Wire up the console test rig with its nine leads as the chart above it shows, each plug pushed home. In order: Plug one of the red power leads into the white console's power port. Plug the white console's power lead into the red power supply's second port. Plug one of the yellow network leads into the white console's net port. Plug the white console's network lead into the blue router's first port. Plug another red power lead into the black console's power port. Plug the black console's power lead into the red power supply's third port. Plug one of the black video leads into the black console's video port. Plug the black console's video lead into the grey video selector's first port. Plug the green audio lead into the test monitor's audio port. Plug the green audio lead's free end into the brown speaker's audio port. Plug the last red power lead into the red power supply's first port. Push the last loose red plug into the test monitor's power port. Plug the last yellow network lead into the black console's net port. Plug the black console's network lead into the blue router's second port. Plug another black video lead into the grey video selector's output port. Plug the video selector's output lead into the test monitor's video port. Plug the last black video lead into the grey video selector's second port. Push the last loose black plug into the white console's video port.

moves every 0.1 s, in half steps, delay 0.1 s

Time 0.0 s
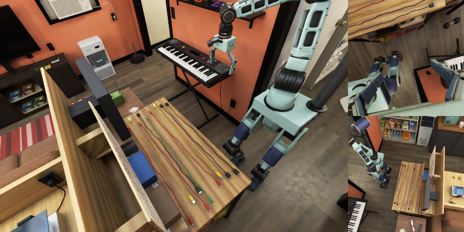C548 R556642461499600500446499584138e642557450

hold
B500499500
B501495501
B502490501
B502485502
B503481502
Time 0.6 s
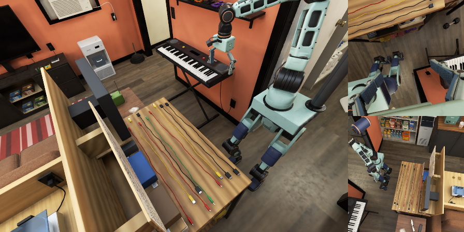C548 R554642462499600500446499584138e641557452

B504477503
B505474503
B505471504
B505468504
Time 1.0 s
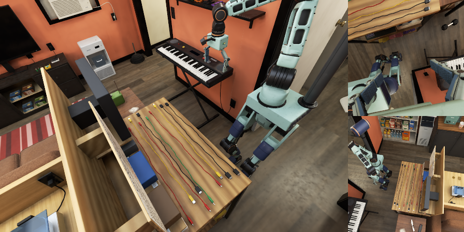C548 R547642469499600500445499584138e634557459

B505465504
B506464504
B506464505
B506463505
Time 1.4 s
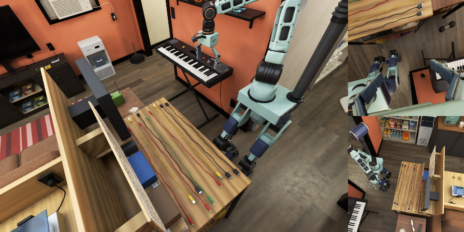C548 R537642479499600500444499583138e623557470

B506464504
B506465504
B506467504
B505470504
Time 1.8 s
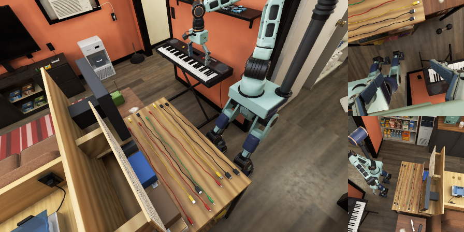C548 R525642490499600500443500582138e612557482

B504474503
B504476503
B504480503
B503484502
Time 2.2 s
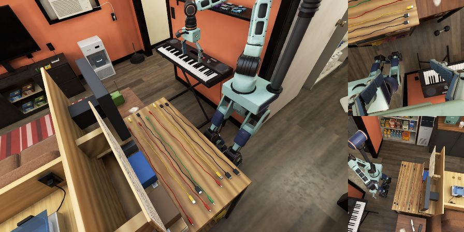C548 R516642498499600500442499582138e603557491

B502489501
B501494501
hold
hold
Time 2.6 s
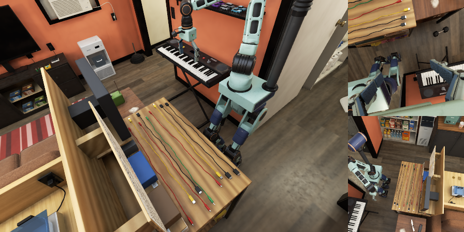C548 R512642501499600500442500581138e599557495

hold
hold
hold
R500492500e500492500
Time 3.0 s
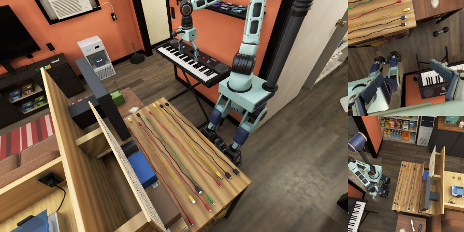C548 R512642501499600500442499581138e599557495

R500476500e500476500
R500462500e500462500
R500454500e500458500
R500454500e500458500
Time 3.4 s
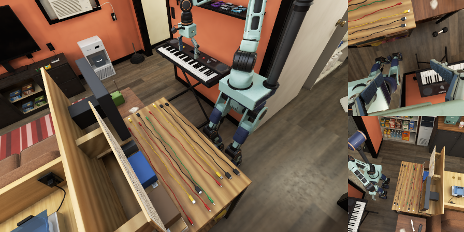C548 R512636501499600500442499581138e599552495

R500460500e500458500
R500476500e498466500
R500492500
hold
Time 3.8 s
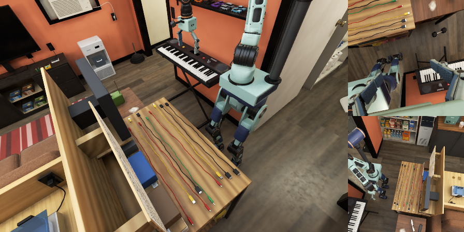C548 R512628501499600500442500581138e599544495

hold
R500498500
hold
R496500493500500500496
R483504473499500502500
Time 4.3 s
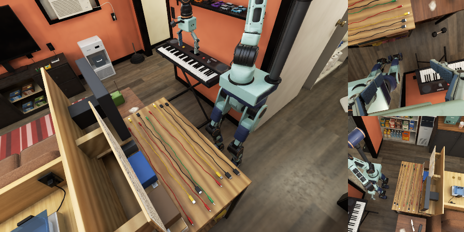C548 R512628501499600500442499581138e599543495

R467508450497500505488
R454510431495500505500
R445510419496500507490
R442512415496500507500
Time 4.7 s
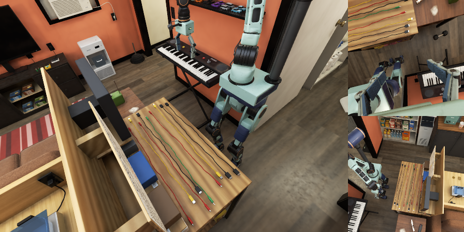C548 R506630491497600498442500581126e594542491

R444512415494500508490e456490464
R444512415494500510500e459492461
R445510419494500510491e459490452
R448508424494500508500e462496470
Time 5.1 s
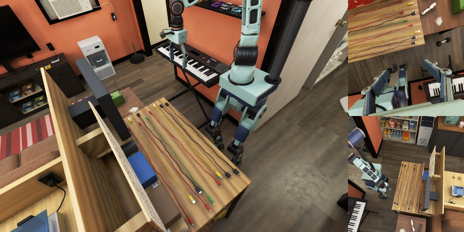C548 R494633472492600495442500581111e584539481

R452510431494500508491e462506513
R452512430494500508500e457512533
R445514421494500510489
R445518413492500510500
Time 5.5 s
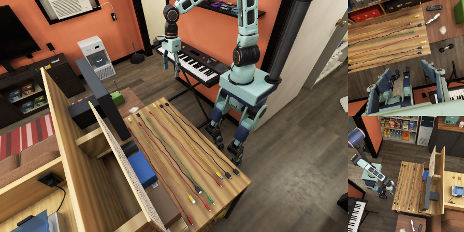C548 R483635456487599491442500582096e574539480

R453522411491500513487
R459526409490500517500
R465530408488500519486
R473536406485500522500
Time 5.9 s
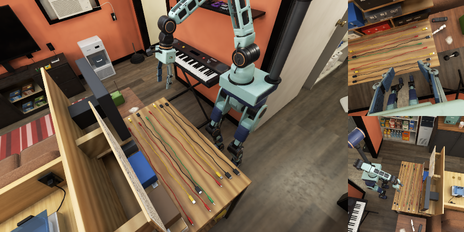C548 R473640436479597485442500582077e563542482

R479542408483500523485
R486546411483500525500
R491548412483500525485
R497538431486500520500
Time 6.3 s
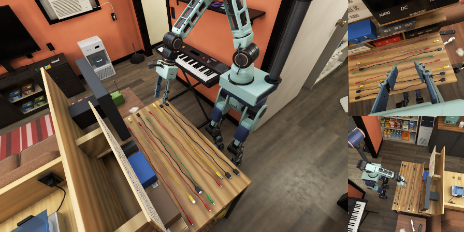C548 R468649415464590474442500582057e556543477

R500522457491500515500
R499514478494500510500
R499512480494500508500
R499514480495500505500
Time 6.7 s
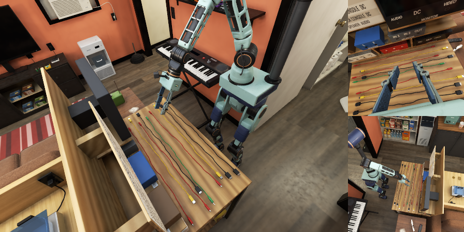C548 R468655404454583468442500582047e555543469

R499512478495500505500
R495510481496500507500e499500469
R497510478496500507500e500500465
R502508483497500505500e500500475
